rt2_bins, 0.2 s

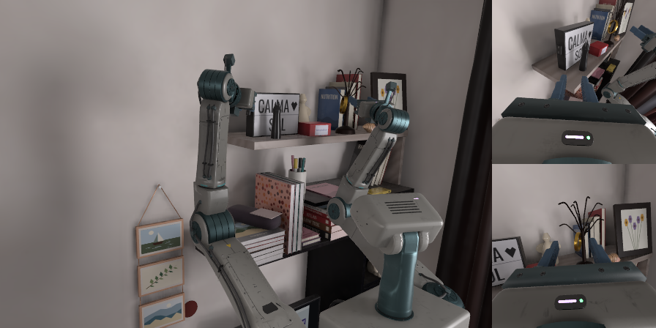R 478 -374 1959, 89 -38 26, -39 -92 0, 60. L 525 82 1936, 54 -79 -27, -83 -56 -4, 28. Camera -350 703 1985, 80 -57 -20, -58 -81 2

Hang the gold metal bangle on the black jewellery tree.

1 128 128 128 128 128 128 116 128 128 128 128 128 128 189
